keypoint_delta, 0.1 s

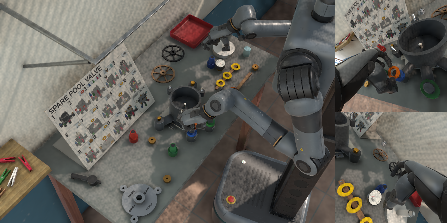R 217 1297 1296, 0 100 -1, -98 0 21, 31, tips 17 13 109, 27 79 110, 6 43 74, -13 40 66. L 99 1322 897, 6 100 0, 99 -6 -12, 18, tips 17 -23 108, 26 -68 109, 6 -45 65, -13 -42 58. Camera 1407, 0 80 59, 100 0 0

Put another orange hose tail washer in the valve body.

R500500500495500501504500499t500500500i500500500m500501499r500500500 L494502502496500497525500493t500497499i500504499m500500500r500500500
